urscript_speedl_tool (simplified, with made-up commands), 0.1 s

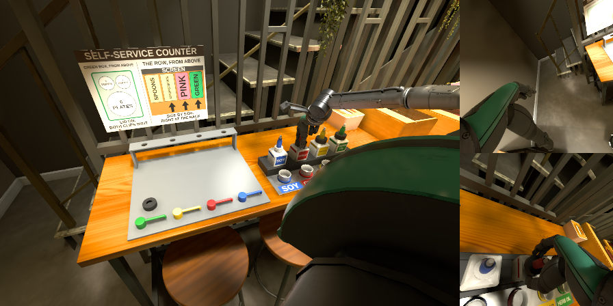R 275 410 635, 2 100 0, 21 0 98, 47, tips 15 15 125, 24 76 126, 6 77 126, -9 40 61, -21 39 55. L -492 -14 -126, 0 100 0, 71 0 -71, 96, tips 15 12 123, 21 -106 124, 4 -106 125, -13 -107 122, -28 -104 102. Base. Head -45 36. Camera 523, 0 59 81, 100 -1 0

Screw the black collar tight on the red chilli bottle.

right: speedl(in_tool([-0.004, 0.006, 0.000, 0.02, 0.01, -1.30]), a=5)
right: rq_move(130)
right: set_thumb([0.000, 0.000, 0.000])
right: set_index([0.000, 0.000, 0.000])
right: set_middle([0.000, 0.000, 0.000])
right: set_ring([0.000, -0.001, 0.017])
right: set_little([0.000, 0.000, 0.000])
left: speedl(in_tool([0.000, 0.000, 0.000, 0.00, 0.00, 0.00]), a=5)
left: rq_move(0)
left: set_thumb([0.000, 0.000, 0.000])
left: set_index([0.000, 0.000, 0.000])
left: set_middle([0.000, 0.000, 0.000])
left: set_ring([0.000, 0.000, 0.000])
left: set_little([0.000, 0.000, 0.000])
set_base([0.000, 0.000, 0.00])
set_head([0.00, 0.00])
